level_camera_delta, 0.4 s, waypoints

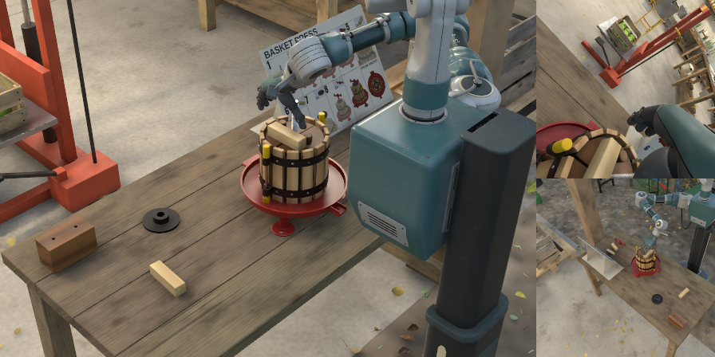R 28 976 1564, 16 97 16, -72 0 70, 96, tips 15 -15 121, 21 109 122, 4 110 123, -13 111 120, -29 108 100. Base. Camera 1258, 0 59 80, 100 0 0

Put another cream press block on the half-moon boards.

R538504538498518503500t500499499i500501499m500502499r500501499l500501499 B500500500
